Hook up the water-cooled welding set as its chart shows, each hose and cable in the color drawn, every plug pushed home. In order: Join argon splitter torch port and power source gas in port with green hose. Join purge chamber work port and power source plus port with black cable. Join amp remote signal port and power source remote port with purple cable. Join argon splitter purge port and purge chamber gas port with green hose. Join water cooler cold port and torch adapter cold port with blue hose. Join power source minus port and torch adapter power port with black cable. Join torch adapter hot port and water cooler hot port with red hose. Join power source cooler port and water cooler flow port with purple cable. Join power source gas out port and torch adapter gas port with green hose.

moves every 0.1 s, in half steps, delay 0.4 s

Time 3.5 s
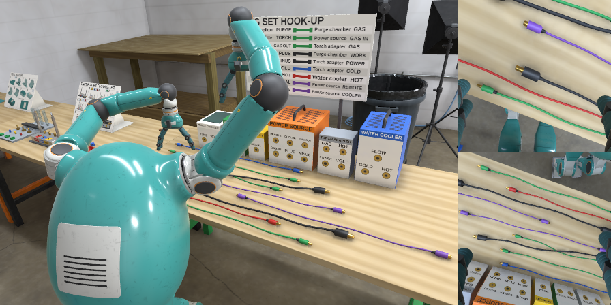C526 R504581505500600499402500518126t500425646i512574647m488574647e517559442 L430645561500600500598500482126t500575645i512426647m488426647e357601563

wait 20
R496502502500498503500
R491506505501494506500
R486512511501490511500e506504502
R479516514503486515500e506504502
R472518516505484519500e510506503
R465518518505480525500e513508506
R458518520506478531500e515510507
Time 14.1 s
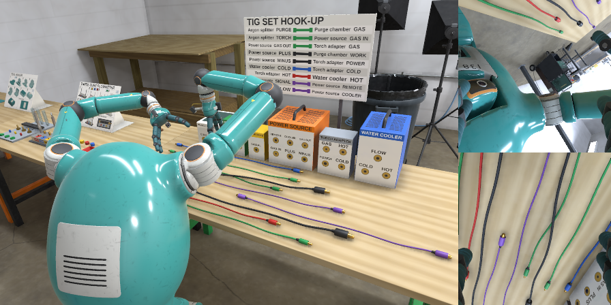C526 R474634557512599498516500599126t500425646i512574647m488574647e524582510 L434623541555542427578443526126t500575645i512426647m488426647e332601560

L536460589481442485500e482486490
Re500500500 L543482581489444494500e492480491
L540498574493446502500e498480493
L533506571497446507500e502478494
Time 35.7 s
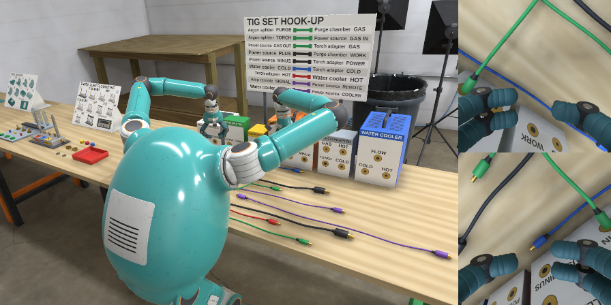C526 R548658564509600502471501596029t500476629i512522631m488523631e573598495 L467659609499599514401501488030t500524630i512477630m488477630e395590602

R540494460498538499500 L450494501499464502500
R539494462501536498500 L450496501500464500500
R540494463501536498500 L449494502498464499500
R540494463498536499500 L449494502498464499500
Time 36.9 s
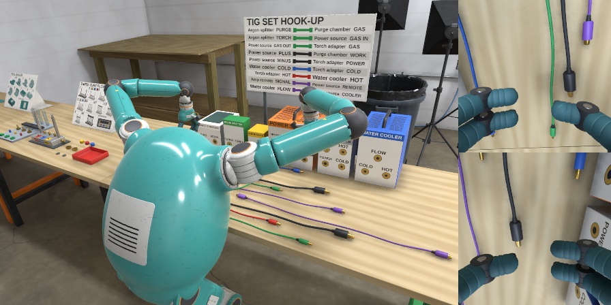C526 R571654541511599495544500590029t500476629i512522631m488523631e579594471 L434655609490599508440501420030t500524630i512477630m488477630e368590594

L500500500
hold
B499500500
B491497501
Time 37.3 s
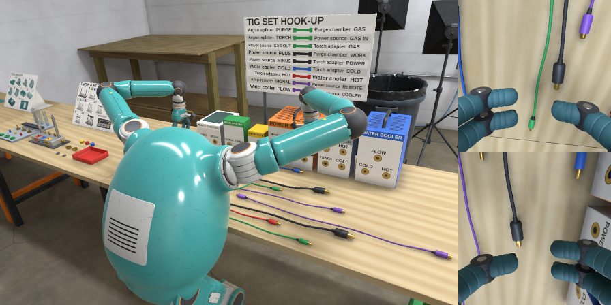C526 R571654541511599495544500590029t500476629i512522631m488523631e579594471 L427654609489599506456500410030t500524630i512477630m488477630e361591590

B478493503
B469491504
B471492504
L498498499 B484495502
hold
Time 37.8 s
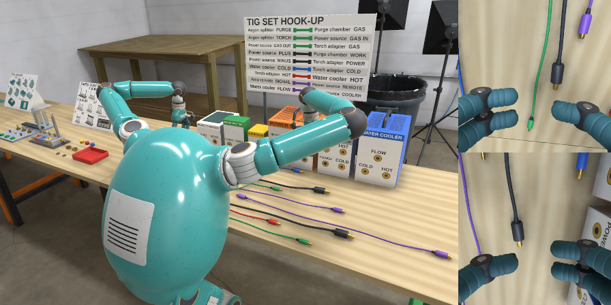C526 R570654540511599494543501590029t500476629i512522631m488523631e578594470 L426655608489599505456500410030t500524630i512477630m488477630e360591589

hold
hold
hold
R498498496
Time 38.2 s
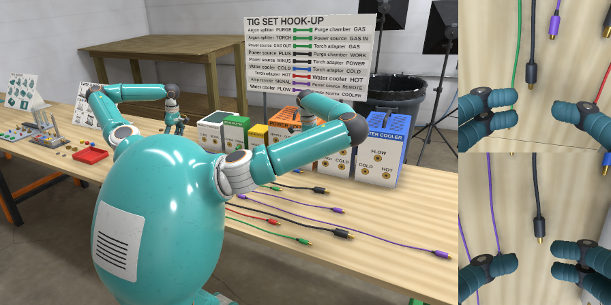C526 R566653529511599495542499591029t500476629i512522631m488523631e575594460 L421653596489599506457501410030t500524630i512477630m488477630e356591577

hold
hold
hold
hold
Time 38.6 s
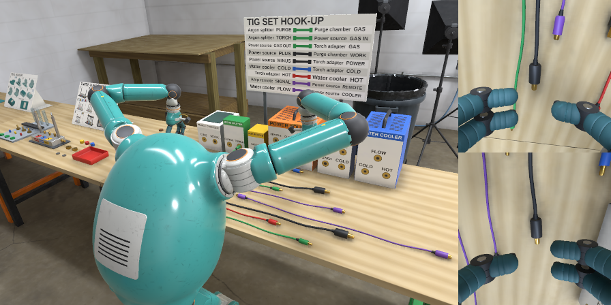C526 R567654531511599495542500591029t500476629i512522631m488523631e576594461 L422654597489599506457500410030t500524630i512477630m488477630e356591578

R503510500t500495500i500506500m500505500 L485522506t500505500i500495500m500494500
R506524499 L470546514
R508536496t500495500m500505500 L457566522m500495500
R511544496 L449578525
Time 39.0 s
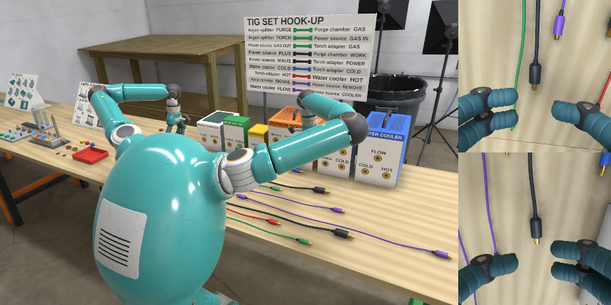C526 R567654531511599495542500591029t500476629i512522631m488523631e576594461 L422654598489599506457500410030t500524630i512477630m488477630e356591578

R514550496 L444584524
R514554496 L446584526
R514556496 L458578520
R514556496500498500500 L473574511
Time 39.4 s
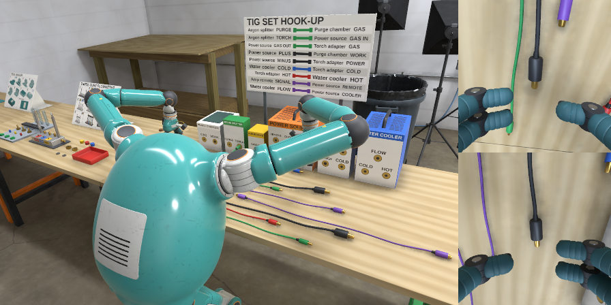C526 R568659531511599495542500591039t500472629i512528631m488527631e576596460 L415665601489599505457500410039t500529629i512472631m488472630e353594576

R514556496 L490566502
R511554496 L504556498
R508550496e500510503 L519532492
R506544499501500498500 L531510487
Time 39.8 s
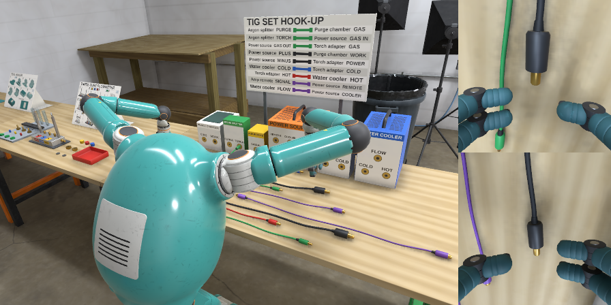C526 R571671530511599494542500591041t500471629i512528631m488528631e577600460 L405682606489599505457500410040t500529629i512472631m488472630e348598574

R503534500 L535500482e523496516
R501530498 L535500482e527494517
R500524500 L537498483
R500522500 L533500485
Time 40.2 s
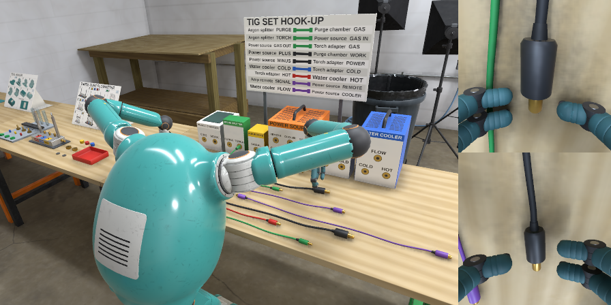C526 R573683529511599495542500591041t500471629i512528631m488528631e578604460 L407692605489599506457500410040t500529629i512472631m488472630e351601577

R500512500 L520500491
hold
hold
hold
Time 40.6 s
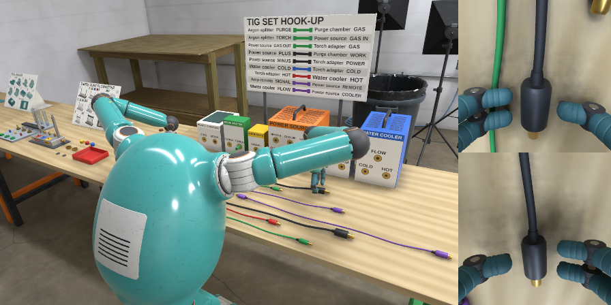C526 R573689529512599495542500591041t500471629i512528631m488528631e578606462 L415692601489599506457500410040t500529629i512472630m488472630e356600580

R499504502t500507500i500495500m500495500 L500498500t500493500i500505500m500505500
R500508503 L502498501
Ri500495500m500495500 Lm500505500
R500502500i500495500m500495500 Li500505500m500505500
Ri500495500m500495500 Li500505500m500505500
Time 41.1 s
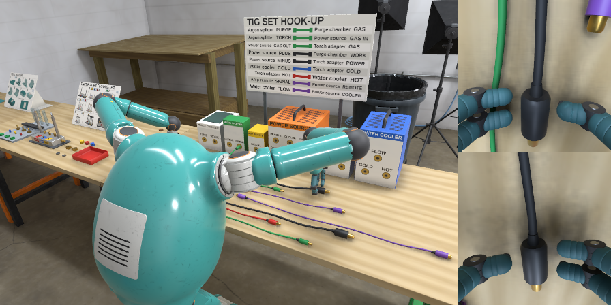C526 R573690529512599495542500591041t500471629i512528631m488528631e578607462 L416692600489599506457500410040t500529629i512472630m488472630e358600582

Rt500501500i500495500m500495500 Lt500499500i500505500m500505500
Rt500502500i500495500m500495500 Lt500498500i500505500m500505500
Rt500503500i500495500m500495500 Lt500497500i500505500m500505500
Rt500504500i500495500m500495500 Lt500496500i500505500m500505500
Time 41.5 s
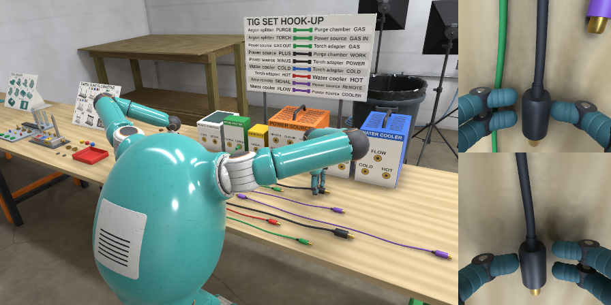C526 R573691529512599495542500591029t500477629i512523631m488523631e578607462 L416692601489599506457500410028t500522630i512477630m488477630e358600582

Rt500499500i500499500m500499500 Lt500498498i500502499m500502499
Rt500505497i500495497m500495497 Lt500491494i500507496m500507496
R500502500t500512493i500490494m500490494 Lt500485490i500512493m500512493
Rt500517490i500486492m500487492 Lt500484490i500513492m500513492
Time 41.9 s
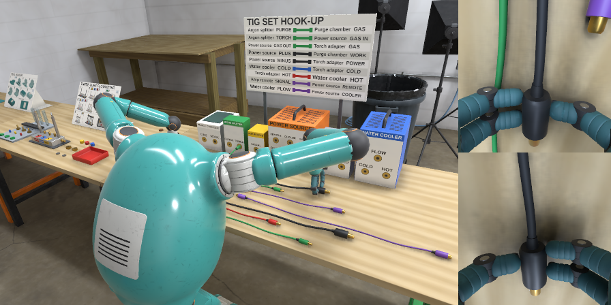C526 R573691529512599495542500591022t500479629i512518631m488517631e578607462 L416692601489599506457500410022t500521630i512482631m488482631e358600582

Ri500488493 Lt500483491i500514493m500514493
Rt500517490i500486493m500486493 Lt500484492
hold
R500496500t500517490 L500494500
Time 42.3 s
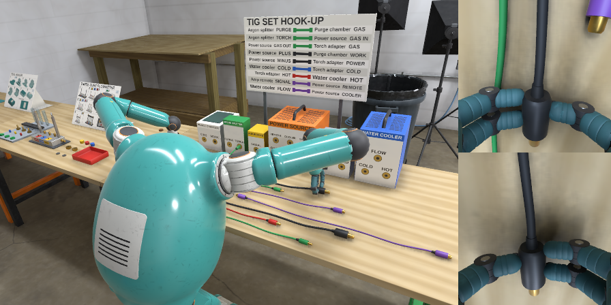C526 R573691529512599495542500591019t500480629i512516630m488515630e578608462 L416692601489599506457500410019t500520628i512484630m488484630e358600582

R496478499 L501474496
R491458498500498500500 L503452493
R483450496500494500500 L503446490500506500500
R477452494500488500500 L502452488500514500500
R475460493500478500500 L500462487500524500500
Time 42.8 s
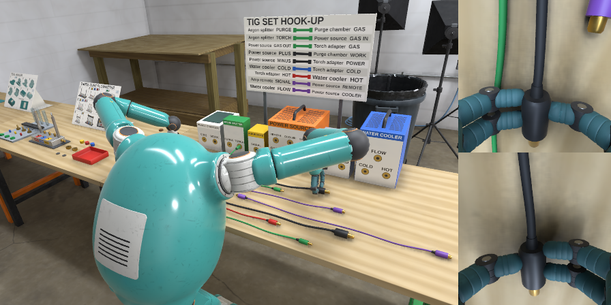C526 R573691529512599495542500591018t500480629i512516630m488515630e578607462 L416691601489599506457500410018t500519628i512484630m488484630e358600582

R472468493500470500500 L500468487499532502500
R463470498500468500500 L506472489499536502500
R458470504500470500500 L515470494500536500500
R461476510499472502500 L518474500500536500500
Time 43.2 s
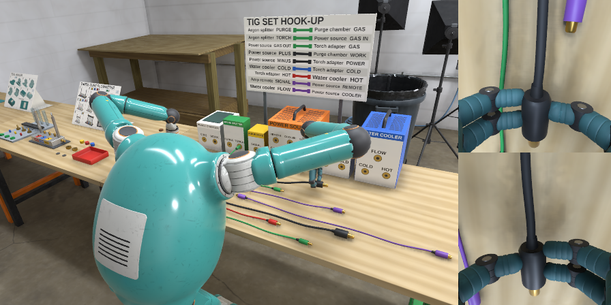C526 R570681528512599496537500593018t500480629i512516630m488515630e578604460 L417681599489599506452500412018t500519628i512484630m488484630e355597579

R469482513499472502500e496488515 L517482501500534500500
R474486513500470500500 L517486504500534500500
R474486513500468500500 L516488505500536500500
R474488513500468500500 L516488505500536500500e509488502
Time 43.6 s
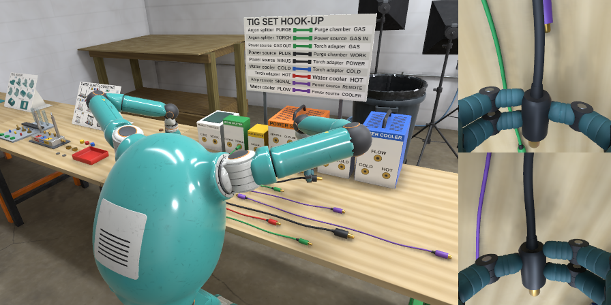C526 R563674528513599499516499599018t500480629i512516631m488515630e578601459 L418674597491599509432500427018t500519628i512484630m488484630e353596577

R475488515500468500500 L518488507498536499500e509490502
R473486517500468500500 L519486505500536500500
R471486520500468500500 L519486505500536500500
R468484520500468500500 L522486508500536500500t500485492i500515492m500515492
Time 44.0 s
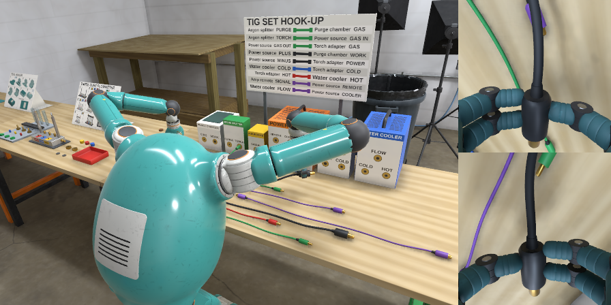C526 R557671531512599501493500600018t500480629i512516631m488515630e577600461 L422671597493599511415500448018t500519628i512484630m488484630e355596578

R468484520500468500500 L522486510500536500500
R468484520500468500500 L524486509500536500500
R470486522500468500500 L524486509500536500500
R468486523500468500500 L524486509500536500500
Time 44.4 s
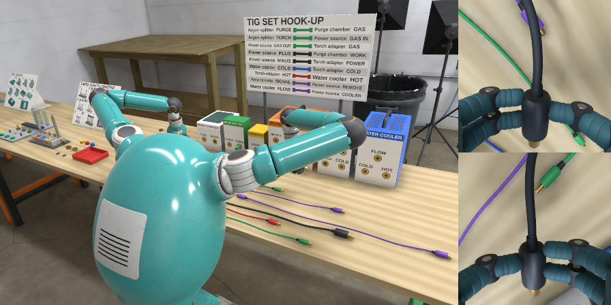C526 R551668534512599504469500595018t500480629i512515631m488515630e576599465 L426668599497599512404500473018t500519628i512484630m488484630e356594579

R468486523500468500500e490492528 L522488510500536500500
R471486523500468500500e491490524 L521490509500536500500
R475488521500466500500e491496524 L519490508500536500500
R478492521500466500500e492500522 L518492510500536500500
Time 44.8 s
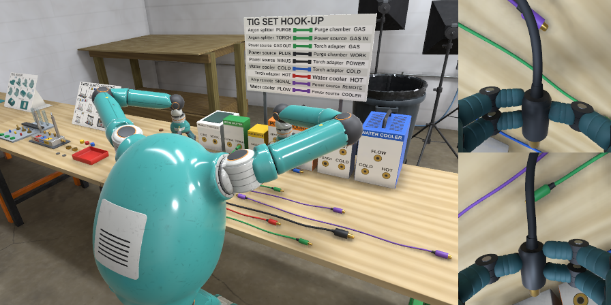C526 R544665539511599507447500585018t500480629i512515631m488515630e575598470 L431665601500599513400500499018t500519628i512484630m488484630e359594580

R481494520500468500500e495498516 L520492511500536500500
R484494523502474501500 L518494510500536500500
R487500526500480500500 L518496512500532500500
R498516540500488500500 L531504525500520500500
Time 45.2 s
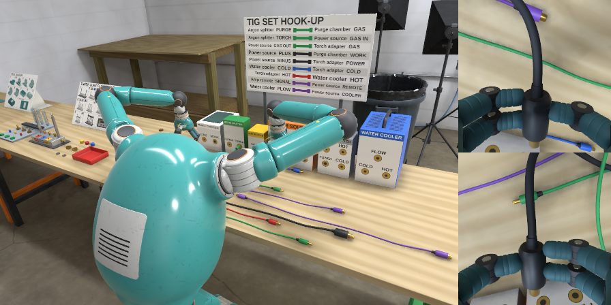C526 R538662544509599509428500569018t500480629i512515631m488515630e573597476 L436663603503599512404500526018t500519628i512484630m488484630e362593582

R510534554 L542516540e549498522
R520556555500498500500 L545542549499502502500
R525570546 L538566552500502500500
R524572537 L527582545
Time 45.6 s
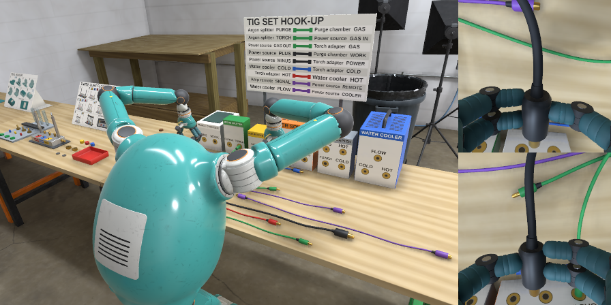C526 R534661549507599511416500554018t500480629i512515631m488515630e572597481 L440662605506599511414500550018t500519628i512484630m488484630e364593583

R521558535 L524574540
R522536536 L525548539
R523514535 L524520540
R515502523 L515502525
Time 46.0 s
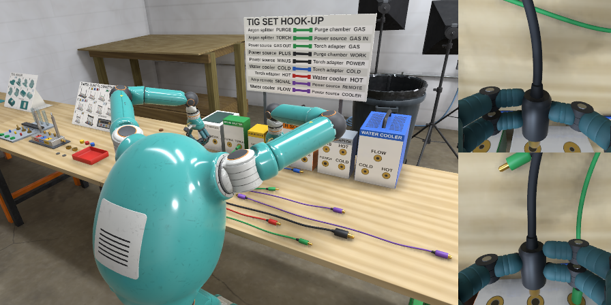C526 R537672560506599510414500551018t500480629i512516631m488515630e569604489 L449670615506599510416500554018t500519628i512484630m488484630e376596588

L504500508
L500500500
hold
R502498501 L502500501
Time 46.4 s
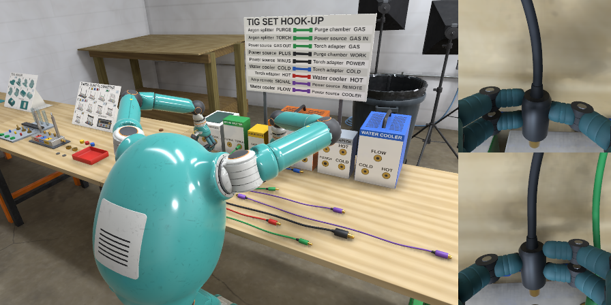C526 R542681568506599511414500551018t500480629i512516631m488515630e568610493 L454681624506599510416500554018t500519628i512484630m488484630e384602592

R508496512499500502500 L506498512500502500500
R515492523496500502500 L512498523499502502500
R515494523496500502500 L514500524
R514498521 L515500520e523500503
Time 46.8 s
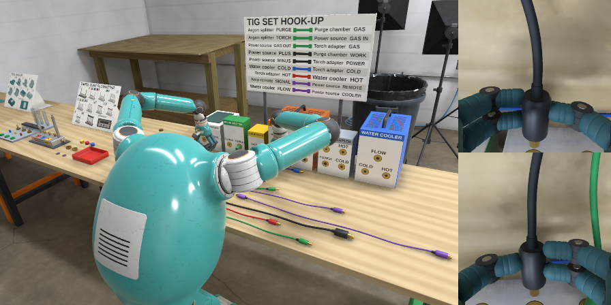C526 R543681569507599511414500551018t500480629i512516631m488515630e567610494 L455681625507599511416500554018t500519628i512484630m488484630e385603592

R512498517 L512498517e519500502
R510498516 L510498516t500485493i500515491e514500501
R510500516e492496509 L510500516
R510500516 L510500516
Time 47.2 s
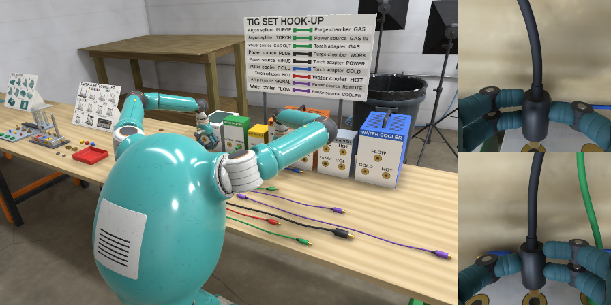C526 R545680572505599509414500551018t500480629i512516631m488515630e566611497 L457681629506599510416500554018t500519628i512484630m488484630e388604593

R512496520t500517489i500485491m500486493 L510498519
R512500520 L512500520
R514500524 L514500524
R514500524 L512500523
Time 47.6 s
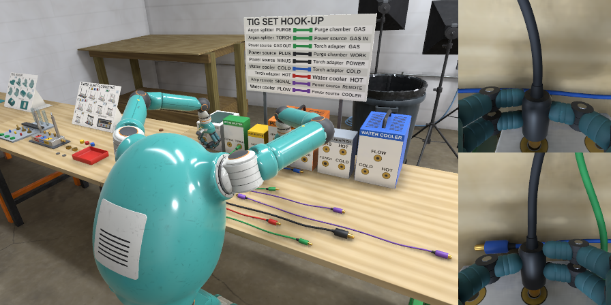C526 R548680576505599509414500551018t500480629i512516631m488515630e564611499 L460681632506599510416500555018t500519629i512484630m488484630e392604594

R512500520 L512500520
R507500513 L508500512
R503500505 L502500504
R498500499 L497500497
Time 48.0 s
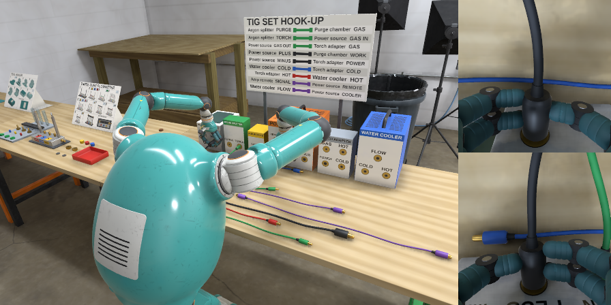C526 R550680579505600508414500551018t500480629i512516631m488515631e562611502 L461681635506599510416499555018t500519629i512484630m488484630e396605594

R497500497 L497500497
hold
hold
L498500499
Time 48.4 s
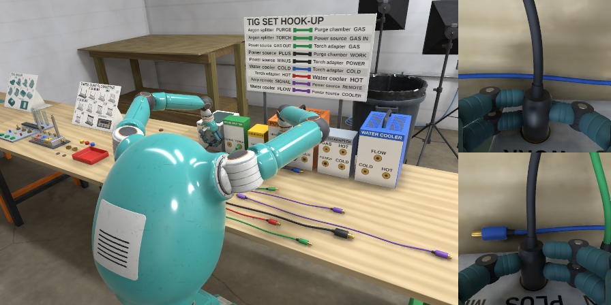C526 R550680580506599509414500551018t500480629i512515631m488515631e562612502 L462681636506599510416499555018t500519629i512484630m488485630e396605594

hold
Rt500509495i500492496m500492496 Lt500492497i500508497m500508497
Rt500501500i500499500m500499500 Lt500499500i500501500m500501500
Rt500498500i500501500m500501500 Lt500501500i500499500m500499500
Rt500497500i500503500m500503500 Lt500503499i500498499m500497499
Rt500496500i500504500m500505500 Lt500504499i500497499m500497499
R500502500t500493500i500509500m500510500 Lt500508500i500492500m500491500
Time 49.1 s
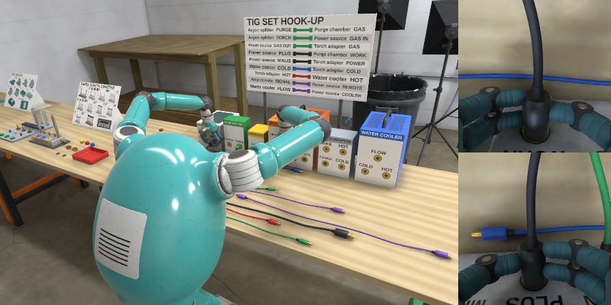C526 R550680580506599509414500551018t500480629i512515631m488515631e562611502 L462681636506599510416499554018t500519629i512484630m488484630e396605594

Rt500491501i500510500m500510500 Lt500507501i500490501m500491501
Rt500495501 Lt500504501i500493501
Rt500499500 Lt500501500
Li500499500
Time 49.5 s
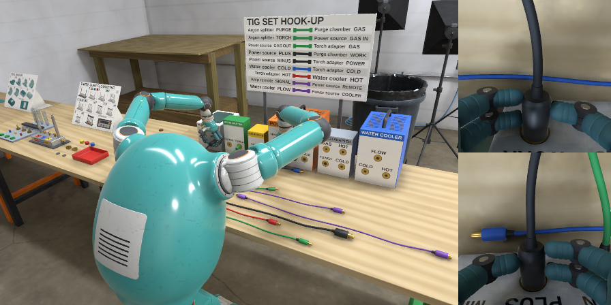C526 R550680579505599509414500551023t500477630i512518631m488517631e562611502 L462681636506599510416499555024t500523629i512482630m488482630e396605594

hold
hold
R498486496 L498486496
R493462489 L493462489
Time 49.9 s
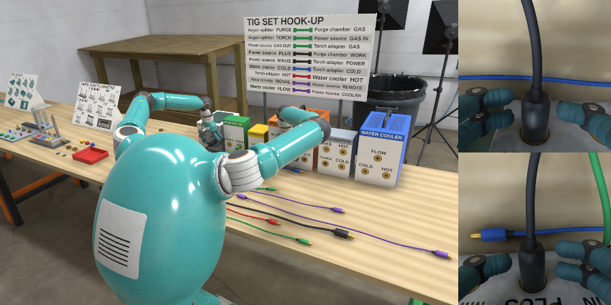C526 R550680580505599509414500551039t500471630i512527631m488527631e562612502 L462681636506599510416499555038t500529629i512473631m488473631e395605594

R495448481500506500500 L490450484498496499500
R501450470500516500500 L490456481498486499500
R507458462500524500500 L492466481500476500500
R516464459500532500500e519470461 L494474479502468501500e492476494
R519470454500534500500e517472463 L494476479500464500500e495476493
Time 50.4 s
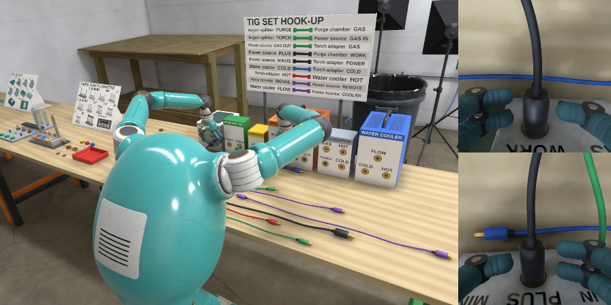C526 R549677579506599509414500551039t500472630i512528631m488527631e563610501 L461677635506599510416499555038t500528629i512473631m488473631e394603594

R519470454499536502500e517474460 L494478479500462500500
R522472454499536502500 L494480479499462502500
R525474456500536500500 L494478479500464500500
R527480455498536499500 L495478478500464500500
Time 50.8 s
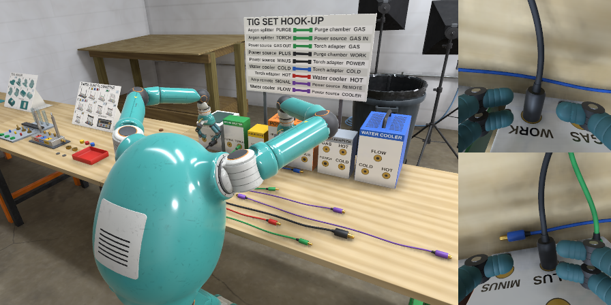C526 R551667571507599509424500565039t500472630i512528631m488527631e566604494 L459670630505599511409500540038t500528629i512473631m488473631e390598592

R528484456498534499500 L493478477500462500500
R531486458500534500500 L495480475500462500500
R534490458500536500500 L496482473500464500500
R537492458500536500500 L496484473500464500500e499482494
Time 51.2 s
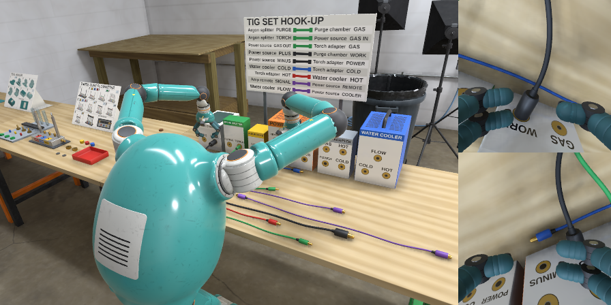C526 R556661561509599507444500583039t500472630i512528631m488527631e570599485 L458665626501599512401500513038t500528629i512473631m488473631e389595591

R540494458500536500500 L496486473500462500500e499484494
R540494458500536500500 L497488475500462500500e501488496
R538496456497534500500 L496492476499464502500e503490497
R540492458498534499500 L497488475500464500500
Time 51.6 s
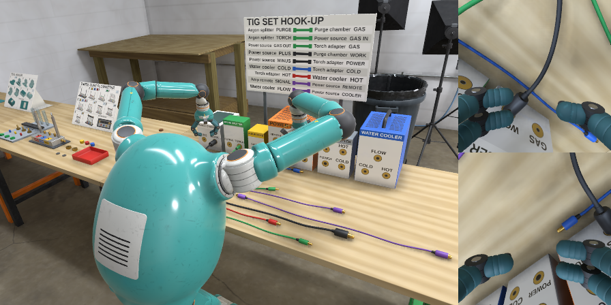C526 R562658552511599504468500595039t500472630i512528631m488527631e573597476 L457660621498599512401500485038t500528629i512473631m488473631e388592590

R540494458500536500500 L497492472500462500500
R538496456500536500500 L497492472500462500500
R538494456500536500500 L500490472500464500500
R540494458500536500500 L497492472500464500500
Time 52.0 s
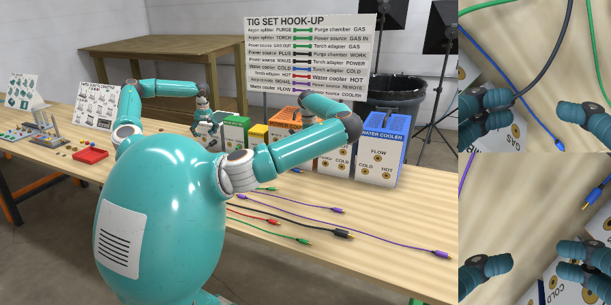C526 R571657542512599501494500600039t500472630i512528631m488527631e575596468 L456658615495599511409500459038t500528629i512473631m488473631e388589589

R538494459500536500500 L498494470500462500500
R537494461500534500500 L498492470500462500500e502486494
R536494459498532499500e498494470 L498492470500464500500e502484494
R528496469498524499500 L498494477500472500500
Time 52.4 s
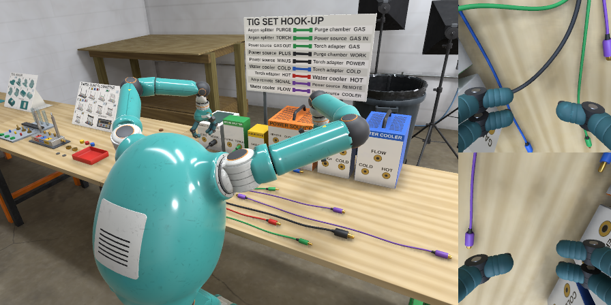C526 R579655533512599497521500598039t500472630i512528631m488527631e576596459 L455656609492599510424500435038t500528629i512473631m488473631e388587588

L499496489498486499500
R501502498500502500500
hold
hold
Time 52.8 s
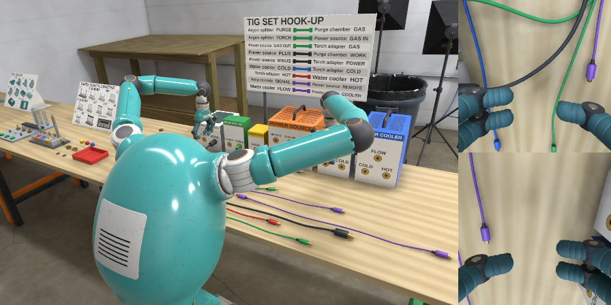C526 R587654524511599494546500589039t500472630i512528631m488527631e576596452 L455654602490599507445500416038t500528629i512473631m488473631e388585587

R500512487t500503499i500499499m500499499 L482518490t500498500i500501500m500501500
R499528473t500506499i500497499m500497499 L460538480t500494499i500504499m500504499
R496542458t500503500i500499500m500499500 L439554471t500497499i500502499m500502499
R493550448t500504499i500497499m500497499 L428562465t500494498i500505498m500505498
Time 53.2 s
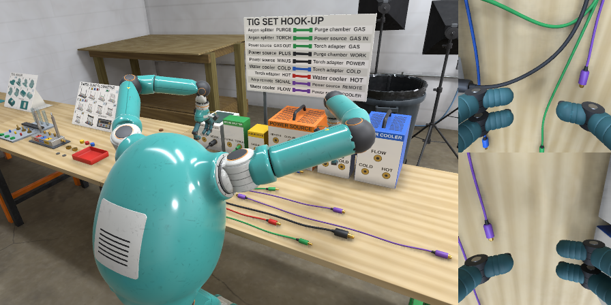C526 R589654522511599494550500587039t500472630i512528631m488527631e576595451 L454654601490599506450500413038t500528629i512473631m488473631e388584587

R494556441t500506497i500495498m500495498 L425568462t500501500i500501500m500501500
R495556442500498500500t500508497i500493498m500494498 L428568462t500497499i500504499m500503499
R494558444t500506498 L428570465t500503501i500499501m500499501
R494558444t500494503i500502502m500502502 L436570468t500502501m500499501e453520485
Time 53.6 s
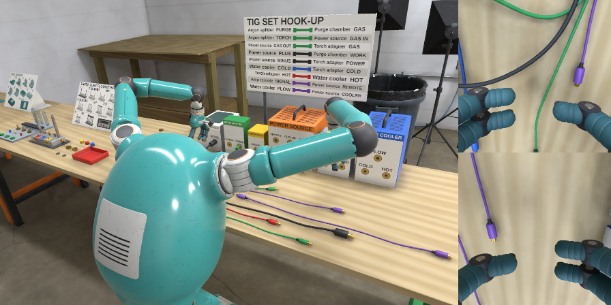C526 R588659517511599494550500587033t500476629i512526630m488526630e576596446 L447661597490599506450500413032t500525629i512475630m488475630e380587587

R494558447 L458570479e478516495
R497556453500498500500 L482566488t500501501
R498556468 L502552491
R498554483 L516536490
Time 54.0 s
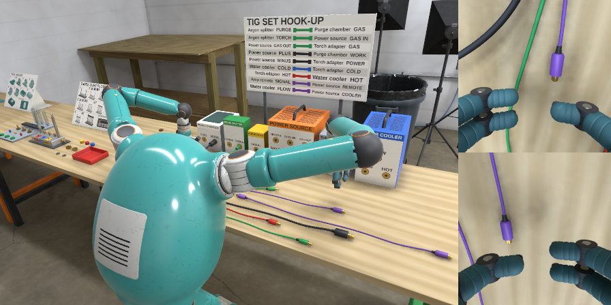C526 R587671504511599494549500587021t500483626i512520629m488521628e575598434 L431676589490599506450500413028t500523628i512478629m488477629e367593584

R495546496 L527518486
R491536505 L534506481
R484520510 L536500481
R480506512 L532500482
